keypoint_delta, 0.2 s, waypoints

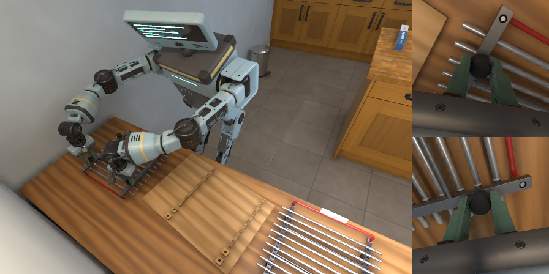R -658 873 746, 0 100 0, -58 0 -82, 26. L -421 874 597, 0 100 1, -95 0 32, 26. Base. Camera 1754, -5 71 70, 100 8 0

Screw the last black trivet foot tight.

R500500500491499471509500529 L501500500528500500468500500 B500500500
